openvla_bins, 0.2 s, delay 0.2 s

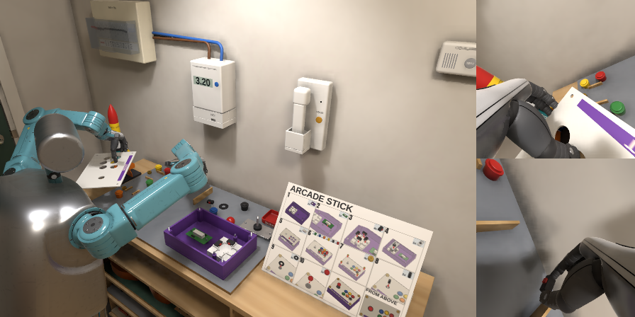R -154 94 1499, 25 88 40, 25 -46 85, 13, tips 15 28 125, 15 66 126, 7 45 64. L -505 -15 1463, 2 87 49, -15 49 -86, 65, tips 16 -7 125, 21 -88 125, 4 -85 126. Base. Camera 842, -1 -89 -46

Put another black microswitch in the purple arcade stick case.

133 136 104 130 153 141 0 128 130 128 128 126 128 128 128 127 128 128 128 128 128 128 133 128 128 128 128 128 128 128 128 128 128 128 128
